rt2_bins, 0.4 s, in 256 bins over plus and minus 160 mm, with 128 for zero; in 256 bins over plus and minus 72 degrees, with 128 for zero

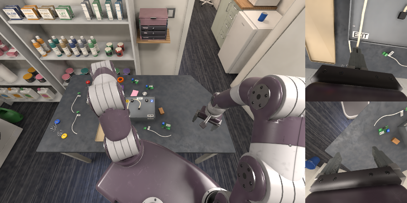R 397 -52 287, 0 0 -100, 0 100 0, 94. L 250 419 92, 0 0 -100, 48 -88 0, 2. Base. Camera 3 38 947, 48 28 -83, 51 -86 0

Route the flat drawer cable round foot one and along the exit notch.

0 128 128 128 128 128 128 0 134 126 123 128 127 128 245 128 128 128
